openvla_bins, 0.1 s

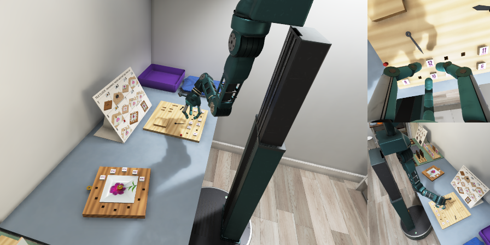R 46 -42 1357, -10 79 60, 85 -25 46, 35, tips 0 -26 152, 23 13 152, -22 13 152. Base. Camera 857, 9 -80 -60

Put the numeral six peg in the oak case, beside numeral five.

141 117 144 127 130 130 61 128 128 128 128 128 128 128 128 128 128 128 128
